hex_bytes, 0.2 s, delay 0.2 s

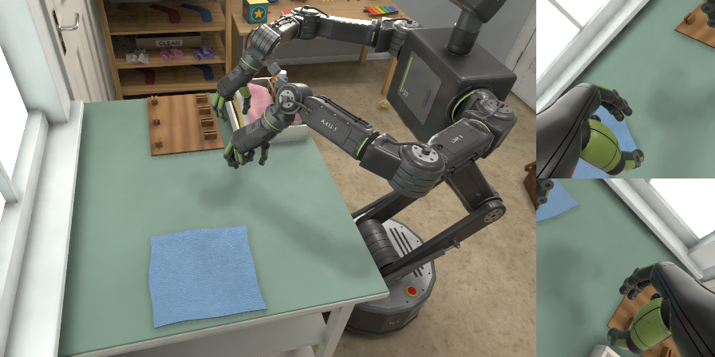R -47 708 979, 6 100 1, -91 6 -41, 50, tips 15 14 124, 24 79 125, 6 79 125, -10 40 66, -22 39 60. L 2 706 776, 6 100 1, 100 -6 8, 49, tips 15 -14 124, 24 -79 125, 7 -79 126, -10 -40 66, -21 -39 59. Base. Camera 1682, 5 70 71, 100 -7 0

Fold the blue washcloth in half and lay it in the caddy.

8077FE7FD8008008007AC8008008008008008008008008008008008008008008007FA8057FF8008008007B2800800800800800800800800800800800800800800800844ACF800
